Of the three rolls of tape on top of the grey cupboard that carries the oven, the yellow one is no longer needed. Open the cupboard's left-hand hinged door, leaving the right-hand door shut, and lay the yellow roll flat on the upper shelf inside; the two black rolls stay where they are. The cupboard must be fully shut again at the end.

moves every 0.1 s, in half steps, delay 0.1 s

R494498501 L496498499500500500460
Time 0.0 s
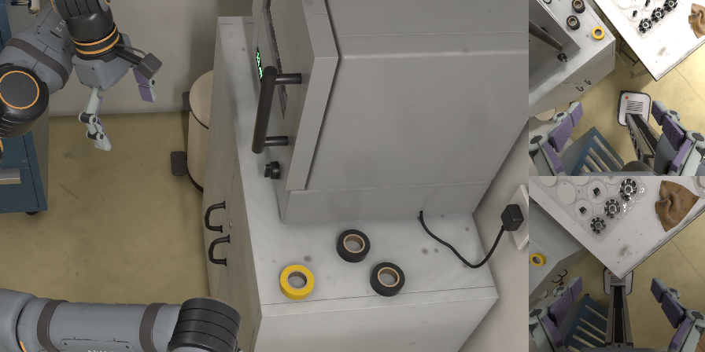C554 R504758340500600500440500420106e429728356 L473747445527594480450496413106e455737524

L505504497502498500460
L518514492504496501460
R494500501 L545536486509490504460e553514476
L569560478513484507460e561512469
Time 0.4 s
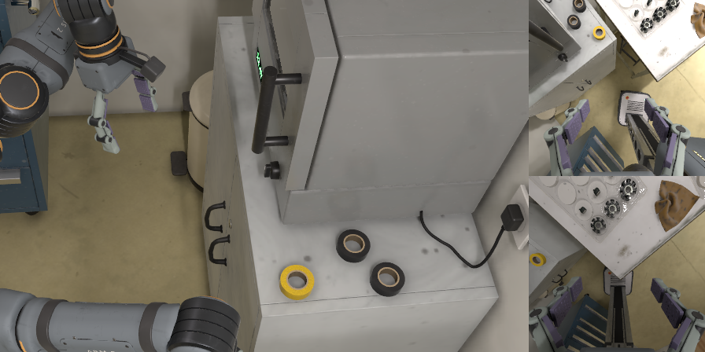C554 R504758340500600500440500420106e429728356 L475748444526595482452497413082e457737524

L587584474517480506461e575530461
L591602473517476504500
L586612478516478500500e567554461
L577620481515476497500e548546471
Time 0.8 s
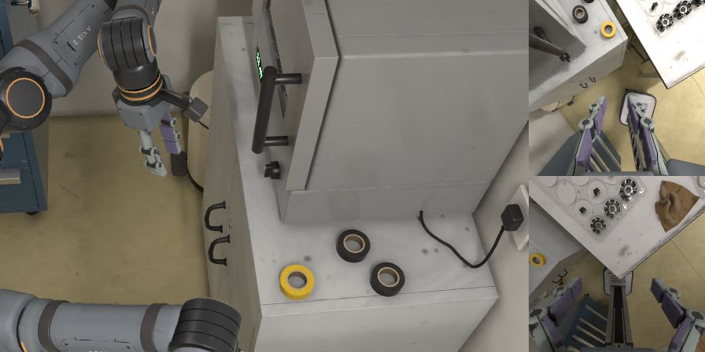C554 R505758340500600500440500420106e429728356 L489762440523597493461503408036e468740518

L569624488514478493500e542556473
L563630493513478491500e525540483
L556634497511478488500e517540488
L547638503509478488500e510526492
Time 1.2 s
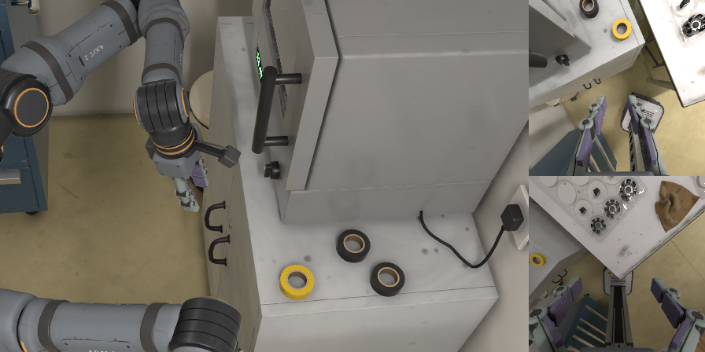C554 R504758340500600500440500420106e429728356 L501783438525597504473511404036e475748514

L539640509508480485500e507526496
L529642515506482483500e503514497
L522642522505482481500
L514642528503484478500e493550504
